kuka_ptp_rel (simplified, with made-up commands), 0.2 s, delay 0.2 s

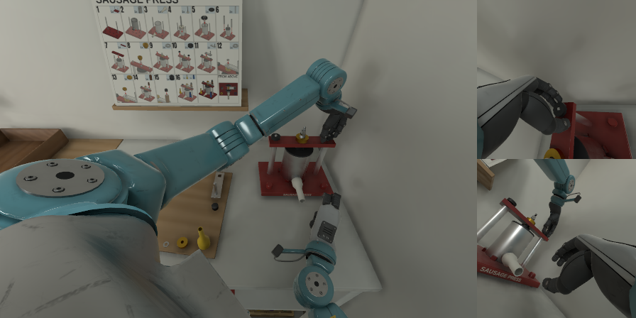R joints 26 -1 -66 84 -74 -47 97, 497 129 84, 77 34 -54, 55 6 83, 40, tips 15 19 124, 21 74 125, 4 74 125. L joints 68 22 -32 70 33 -84 16, 661 236 197, -1 0 -100, -100 7 1, 37, tips 15 -21 124, 24 -73 126, 6 -73 125. Torso joints 350. Base. Head 47 42. Camera 110 62 552, 50 54 -67, 74 -68 0

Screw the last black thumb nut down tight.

R: PTP_REL {A1 0.01, A2 -0.08, A3 -0.03, A4 -0.08, A5 -0.02, A6 -0.03, A7 -0.03}
R: GRIP(40.2)
L: PTP_REL {A1 0.55, A2 -1.18, A3 -0.27, A4 -1.14, A5 -2.59, A6 -1.96, A7 4.39}
